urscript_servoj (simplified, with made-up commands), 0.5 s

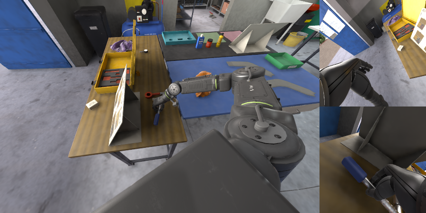R joints 66 66 -97 102 102 -33 -37, 450 -236 836, -8 4 -100, 52 86 0, 8, tips 13 30 104, 17 52 106, 3 50 105, -11 48 103, -23 46 92. L joints 45 114 -20 119 107 -69 20, 378 412 1222, 0 0 -100, -100 0 0, 81, tips 13 10 103, 18 -89 104, 3 -89 105, -11 -90 102, -24 -88 86. Torso joints 752. Base. Head -31 54. Camera 116 -39 1413, 50 -31 -81, -52 -85 0
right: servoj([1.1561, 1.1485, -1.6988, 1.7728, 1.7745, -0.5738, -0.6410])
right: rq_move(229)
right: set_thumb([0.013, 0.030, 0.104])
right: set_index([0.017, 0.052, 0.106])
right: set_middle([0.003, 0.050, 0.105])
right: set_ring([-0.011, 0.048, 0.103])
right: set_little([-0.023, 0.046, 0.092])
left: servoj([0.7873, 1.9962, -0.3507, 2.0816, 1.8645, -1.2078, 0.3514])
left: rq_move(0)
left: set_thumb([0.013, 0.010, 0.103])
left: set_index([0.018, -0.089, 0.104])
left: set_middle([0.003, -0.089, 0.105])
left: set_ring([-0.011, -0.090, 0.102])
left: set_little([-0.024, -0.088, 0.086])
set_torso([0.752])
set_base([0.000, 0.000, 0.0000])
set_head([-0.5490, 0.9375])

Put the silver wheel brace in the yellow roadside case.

right: servoj([1.1811, 1.1699, -1.6864, 1.8059, 1.7659, -0.6011, -0.6130])
right: rq_move(255)
right: set_thumb([0.014, 0.044, 0.099])
right: set_index([0.017, 0.041, 0.102])
right: set_middle([0.003, 0.047, 0.104])
right: set_ring([-0.010, 0.043, 0.101])
left: servoj([0.7922, 1.9981, -0.3573, 2.0833, 1.8649, -1.2055, 0.3500])
set_base([0.000, 0.000, -0.0001])
